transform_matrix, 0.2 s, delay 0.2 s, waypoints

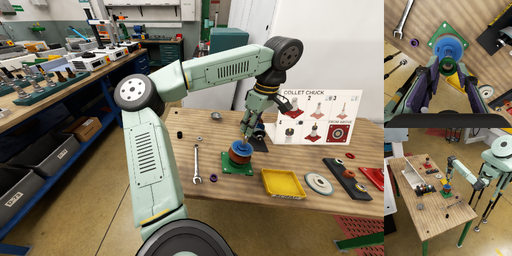R 573 -269 240, 0 0 -100, 47 -88 0, 32. Base. Head -7 41. Camera 239 -10 556, 75 -9 -66, -12 -99 0
matrix: 0.881 0.473 0.001 0.573 0.473 -0.881 0.001 -0.269 0.001 -0.001 -1.000 0.240; gripper: 0.032
base: 0.000 0.000 0.000
head: -0.118 0.720

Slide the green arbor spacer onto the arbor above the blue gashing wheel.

matrix: 0.881 0.472 -0.003 0.574 0.472 -0.881 0.000 -0.269 -0.002 -0.002 -1.000 0.181; gripper: 0.028
base: 0.000 0.000 -0.001
